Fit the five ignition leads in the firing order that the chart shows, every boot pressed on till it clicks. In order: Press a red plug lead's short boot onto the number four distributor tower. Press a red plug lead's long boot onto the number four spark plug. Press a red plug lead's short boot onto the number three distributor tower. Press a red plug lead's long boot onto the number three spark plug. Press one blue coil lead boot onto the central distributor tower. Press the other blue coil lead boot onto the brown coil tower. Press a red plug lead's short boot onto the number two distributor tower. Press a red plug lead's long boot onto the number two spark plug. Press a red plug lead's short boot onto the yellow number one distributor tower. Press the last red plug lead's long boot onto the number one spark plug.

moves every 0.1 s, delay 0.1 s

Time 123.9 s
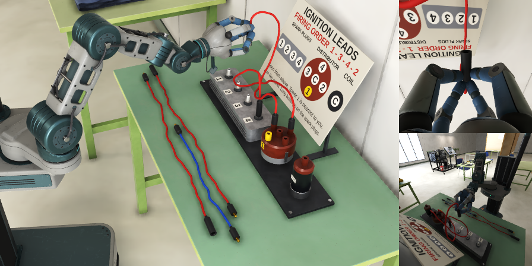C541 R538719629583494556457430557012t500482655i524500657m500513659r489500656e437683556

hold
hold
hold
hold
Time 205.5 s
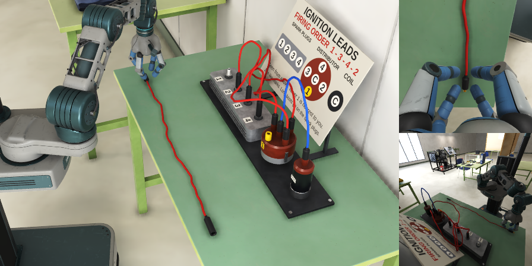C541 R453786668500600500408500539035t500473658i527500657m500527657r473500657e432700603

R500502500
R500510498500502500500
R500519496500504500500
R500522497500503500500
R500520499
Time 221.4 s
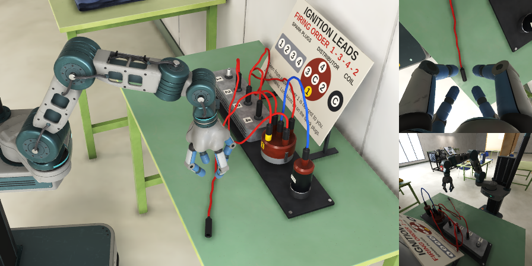C541 R511759515508600502555497417044t500468657i532500658m500532657r469500657e433679520

R495555480498487506500
R497550488499493502500
R499539495499497500500
R499527498
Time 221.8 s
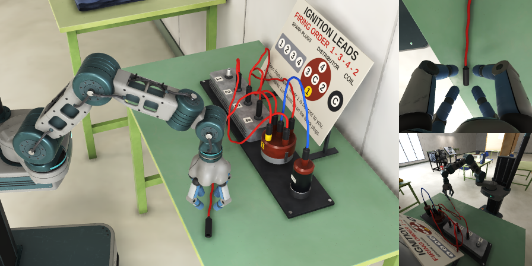C541 R509781507499600500568500427044t500468657i532500658m500532657r469500657e443687516

R499514499500500499500
hold
hold
hold
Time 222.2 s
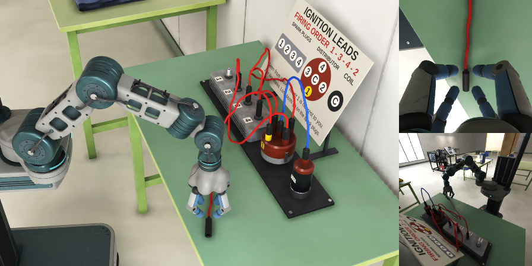C541 R509786507500600500568500427044t500468657i532500658m500532657r469500657e444689516

R500510501
R501520500501499500500
R501523500
R501520500500500500500
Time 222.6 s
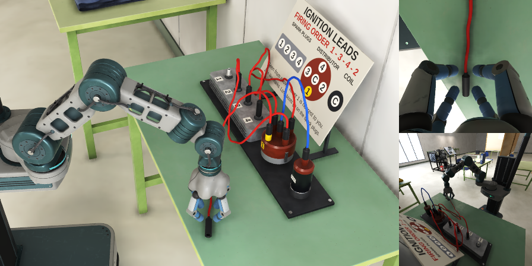C541 R509791507500600500569500428044t500468657i532500658m500532657r469500657e446691516

R500514500
R500510500
hold
hold
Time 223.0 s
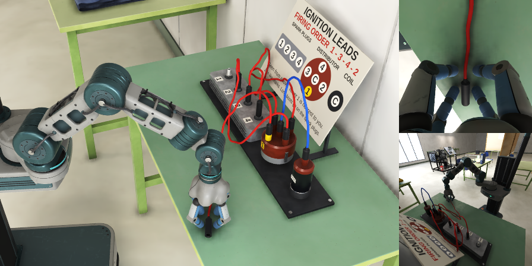C541 R509797507500600500569500428044t500468657i532500658m500532657r469500657e449694515

hold
Rt500505500i495500500m500495500r505500500
hold
Rt500505500i495500500
Rt500505500i495500500m500495500r505500500
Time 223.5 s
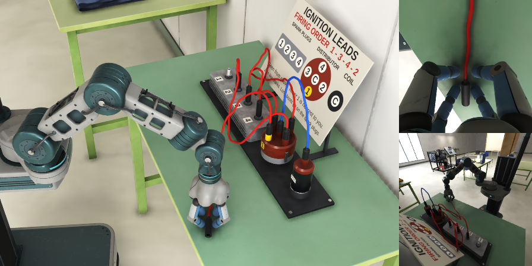C541 R509797507500600500569500428036t500473658i528500658m500528657r472500657e448694515

Rt500505500i495500500m500495500r505500500
Rt500505500i495500500m500495500
Rt500505500i495500500m500501500r499500500
Rt500505500i495500500
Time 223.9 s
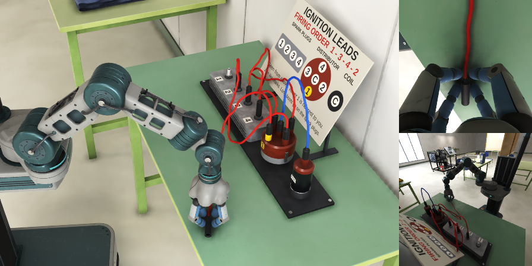C541 R509797507500600500569500428027t500478658i522500658m500525658r475500658e448694515

Rt500505500i495500500
Rt500505500i494500500
Rt500505500i494500500
Rt500506500i494500500m500499500
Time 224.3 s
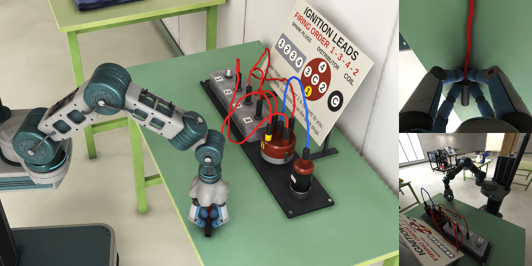C541 R509797507500600500569500428023t500484658i517500658m500526658r474500658e448694515

Rt500507499i493500499
Rt500503499i492500499
Rt500504498i495500498m500498500r502500500
Rt500513493i482500490m500485494r515500494
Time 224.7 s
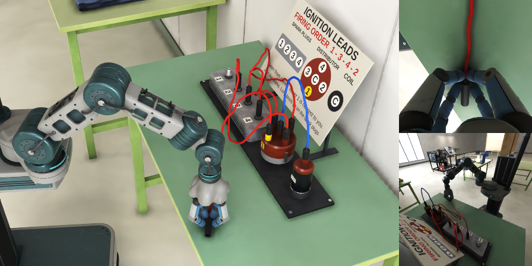C541 R509797507500600500569500428022t500485659i515500660m500526658r474500658e448693515

Rt500522487i470500480m500472485r527500486
Rt500527483i462500472m500465478r534500479
Ri464500473m500467479
hold
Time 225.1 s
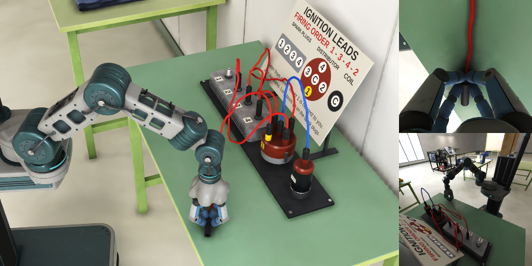C541 R509797507500600500569500428015t500488658i513500658m500522656r479500656e448694515

hold
hold
hold
hold
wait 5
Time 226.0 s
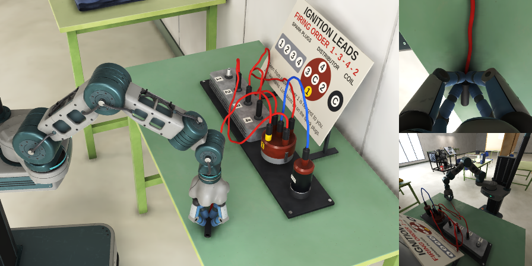C541 R509797507500600500569500428015t500488658i513500658m500521656r479500656e448694515

hold
hold
hold
hold
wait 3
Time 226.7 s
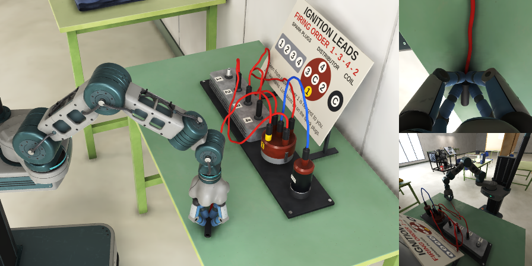C541 R509797507500600500569500428015t500488658i513500658m500521656r479500656e448694515

hold
hold
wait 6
R500487502502500496500
R499473505505500491500
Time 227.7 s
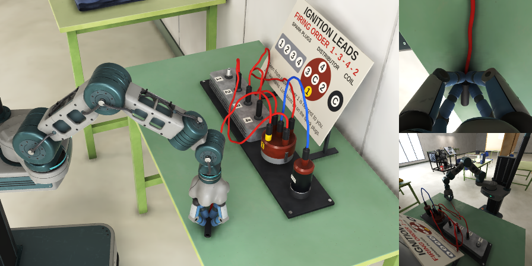C541 R509797507500600500569500428014t500488658i513500658m500521656r479500656e448694515

R497460511509502485500
R497454519513504481500
R497450528517508479500
R497450535520511479500e449479494
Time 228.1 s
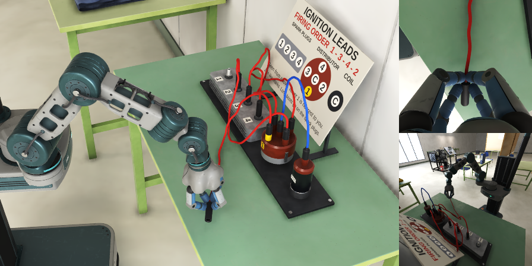C541 R509782512520597512566495425014t500488658i513500658m500521656r479500656e433683512

R497452541523513482500e454484497
R497454544525514484500
R499458548526512486500
R499461550527511488500
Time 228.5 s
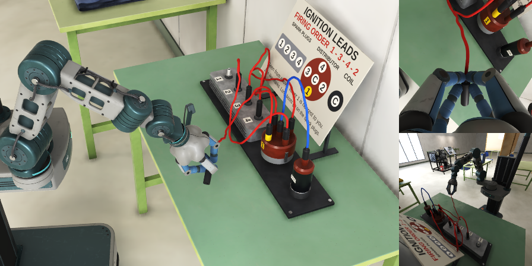C541 R508761529549580533550505414014t500488658i513500658m500522656r479500656e414675512

R499464552528509489500
R500466554528508490500
R501469556529506491500
R501473558530504492500
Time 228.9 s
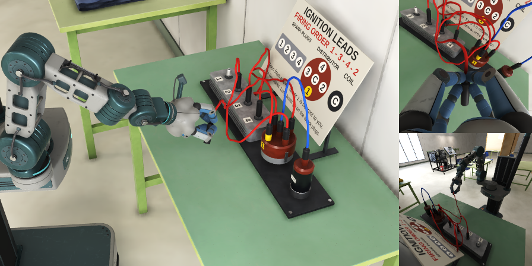C541 R508744552567554551540532414014t500489657i513500658m500522656r479500656e406673515

R501477558530503493500
R502479560529501493500
R503482562525500492500e532508519
R504486563520499492500e533509525
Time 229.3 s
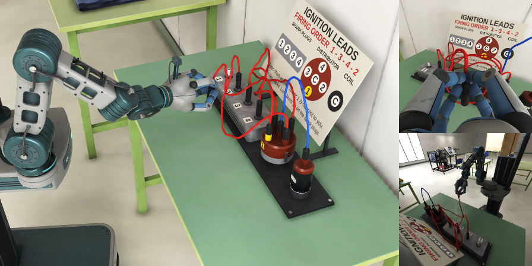C541 R509732577573521565541562433014t500489657i513500658m500522656r479500656e412673520

R504489564513499493500
R505492565506500495500
R506495565
R507499565
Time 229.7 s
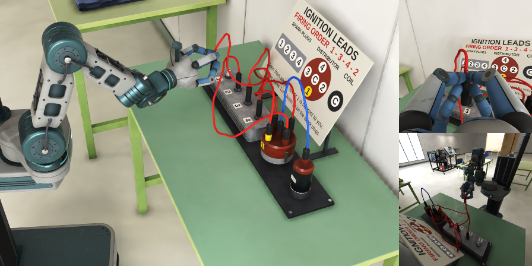C541 R511727604574501568547571448014t500489657i513500658m500522656r479500656e423675533

R510505564
R511511563500501500500
R513517560
R515524557
